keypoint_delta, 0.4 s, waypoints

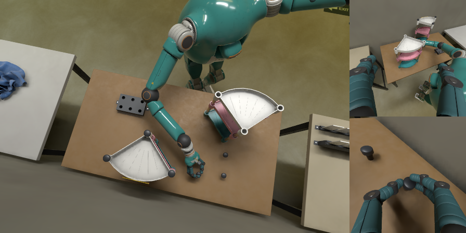R 129 1169 -70, 38 58 -73, -78 -23 -58, 16, tips 0 -17 144, 12 12 144, -12 22 146. L 527 570 492, -48 58 -66, -81 0 59, 126, tips 0 75 145, 12 -74 147, -12 -74 147. Base. Camera 1208, -1 98 22, 100 1 0

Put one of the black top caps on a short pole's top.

R500492500489497492511503508t500502499i500503501m500493498 L500500500 B500500500
